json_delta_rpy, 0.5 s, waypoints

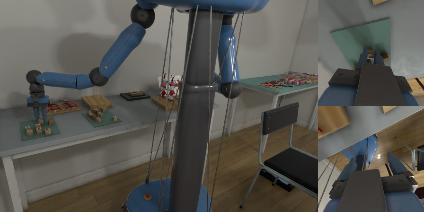R 220 -215 93, 0 0 -100, 0 -100 0, 94. L 243 720 37, 0 -1 -100, -14 -99 1, 23. Base. Camera -927 495 512, 88 -34 -34, -34 -94 6

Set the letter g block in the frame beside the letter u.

{"right": {"position": {"x": 0.0, "y": -0.3, "z": -0.1}}, "left": {"position": {"x": 25.6, "y": -68.7, "z": 63.7}, "rotation": {"roll": 0.4, "pitch": -0.1, "yaw": 19.1}, "grip": 0.18}, "base": {"forward": 0.0, "left": 0.1, "turn_left": 0.0}}
